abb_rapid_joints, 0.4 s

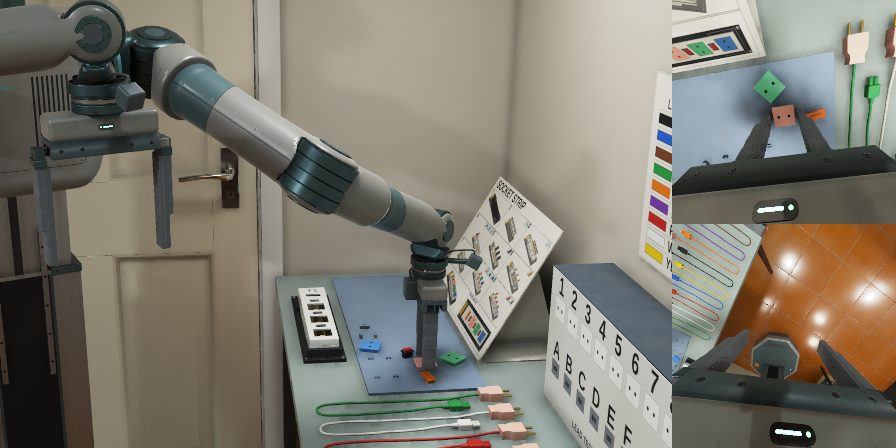R joints 100 16 -87 86 -81 97 -108, 626 -14 434, 0 0 -100, 0 -100 0, 128. L joints 73 13 121 92 -71 -65 131, 365 652 27, 0 0 -100, 91 -41 0, 48. Torso joints 821. Base. Camera 1716 -318 803, -83 47 -30, 49 87 1
T_ROB_R: MoveAbsJ [100.0,15.6,-86.6,86.5,-80.9,96.6,-108.2], vmax, fine, tool0;
T_ROB_R: g_MoveTo 128.0;
T_ROB_L: MoveAbsJ [73.1,13.4,121.2,92.3,-70.5,-64.8,131.3], vmax, fine, tool0;
T_ROB_L: g_MoveTo 48.4;
Set_torso [821.3];
Set_base [0.0,0.0,0.0];

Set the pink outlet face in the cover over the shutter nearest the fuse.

T_ROB_L: MoveAbsJ [72.8,13.4,121.4,91.8,-70.3,-64.6,131.5], vmax, fine, tool0;
